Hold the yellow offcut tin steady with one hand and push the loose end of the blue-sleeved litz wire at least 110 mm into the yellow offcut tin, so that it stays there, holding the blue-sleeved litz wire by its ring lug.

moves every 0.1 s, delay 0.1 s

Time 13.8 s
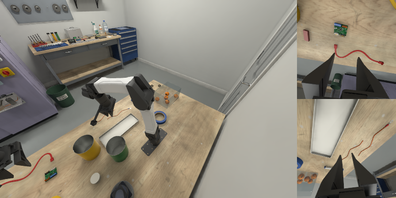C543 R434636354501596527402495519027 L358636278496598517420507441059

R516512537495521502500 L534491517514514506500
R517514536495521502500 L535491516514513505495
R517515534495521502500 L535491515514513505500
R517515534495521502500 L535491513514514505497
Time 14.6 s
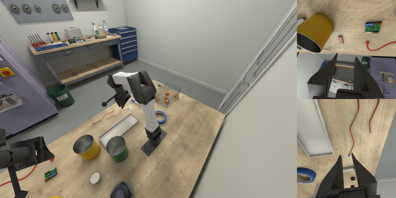C543 R447645381505599514428494569027 L385629288496584554403510477046

R519517523495521504500 L531495505515514505500
R516517519494521504500 L525497504514513506500
R511517514494519504500 L518497503512511506500
R508516510494516504500 L513498502511509505500
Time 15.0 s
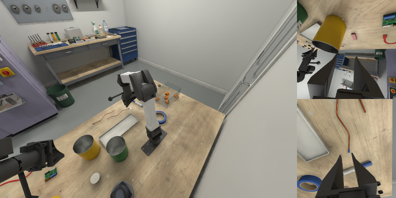C543 R454651390503600506450496587027 L396627290501572569400506496046

R505513505495512503500 L508498501509506504500
R502509502497508501500 L504499501506504503500
hold
R501503500499502500500
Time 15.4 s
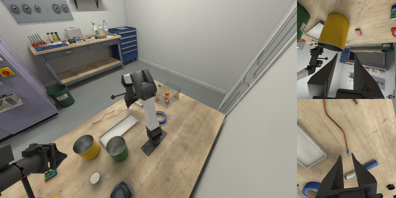C543 R456655392501600501463499593027 L398626291503565576400501503046

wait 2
R501506501499501500497 L502502503501501501497
R503510503499502500495 L503503508501501502500
R505514504 L504506515500501503500
R506517504499502501500 L504509521500500503495
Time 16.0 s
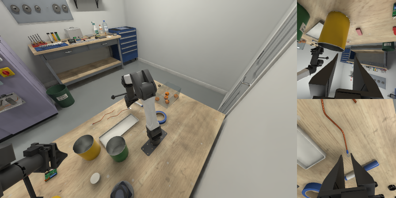C543 R456656393501600501464499593022 L398627292502564577400499504043

R504518503 L505511527500500503500
R503517501 L504510528501500503496
R501514500 L504512528501500503500
R501511499500500500478 L503513525501500502497
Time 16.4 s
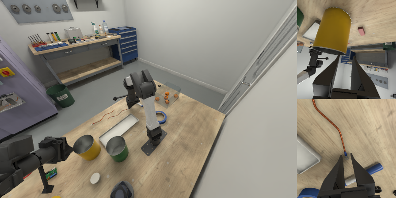C543 R458662394500600501466499594022 L400631301500565576400495504034

L501514521
L500511516
R504508494 L500507511
L500504508
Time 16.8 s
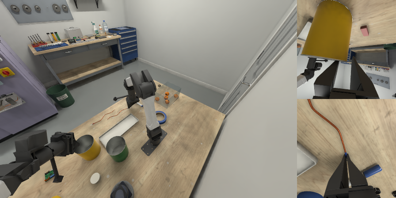C543 R457663396499600503466497594005 L401637309499564577400494505031

hold
hold
hold
L500499502500499500469
